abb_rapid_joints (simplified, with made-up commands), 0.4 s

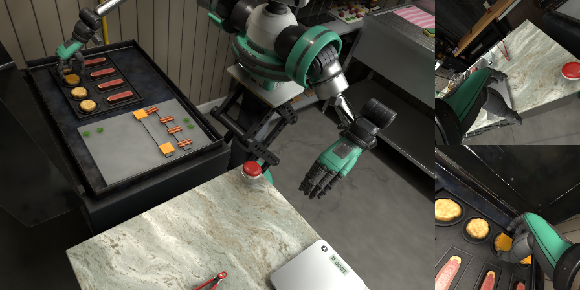R joints 108 63 -120 78 84 -40 26, 607 -428 59, 0 0 -100, 100 -9 0, 35, tips 15 12 124, 15 81 126, 6 43 74, -10 40 65, -22 40 58. L joints -7 48 58 122 68 -106 -5, 322 495 194, 0 0 -100, -100 0 0, 96, tips 15 12 123, 21 -106 124, 4 -106 125, -13 -107 122, -28 -104 102. Torso joints 301. Base. Camera 942 668 848, -52 -46 -72, -76 64 14
T_ROB_R: MoveAbsJ [107.9,63.0,-119.6,77.9,84.1,-39.9,26.3], v10, fine, tool0;
T_ROB_R: g_MoveTo 35.2;
T_ROB_R: Set_thumb [14.6,12.1,124.5];
T_ROB_R: Set_index [15.0,81.3,125.6];
T_ROB_R: Set_middle [6.4,43.2,73.6];
T_ROB_R: Set_ring [-9.9,40.3,65.3];
T_ROB_R: Set_little [-22.1,40.2,58.1];
T_ROB_L: MoveAbsJ [-7.1,48.3,58.4,122.2,68.3,-105.5,-4.8], v10, fine, tool0;
T_ROB_L: g_MoveTo 96.0;
T_ROB_L: Set_thumb [15.0,12.0,123.1];
T_ROB_L: Set_index [21.1,-105.6,124.2];
T_ROB_L: Set_middle [3.9,-106.2,125.3];
T_ROB_L: Set_ring [-12.6,-106.9,121.5];
T_ROB_L: Set_little [-28.2,-104.4,102.2];
Set_torso [301.1];
Set_base [0.0,0.0,0.0];

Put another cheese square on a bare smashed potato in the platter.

T_ROB_R: MoveAbsJ [113.6,60.4,-123.5,93.6,70.4,-45.1,49.7], v300, fine, tool0;
T_ROB_R: g_MoveTo 35.7;
T_ROB_R: Set_thumb [14.7,11.7,124.5];
T_ROB_R: Set_index [15.0,81.6,125.6];
T_ROB_R: Set_middle [6.4,43.3,73.6];
T_ROB_R: Set_ring [-9.9,40.1,66.2];
T_ROB_R: Set_little [-21.1,39.2,59.1];
T_ROB_L: MoveAbsJ [-6.9,48.6,58.6,122.2,68.5,-105.7,-4.6], v10, fine, tool0;
Set_torso [299.1];
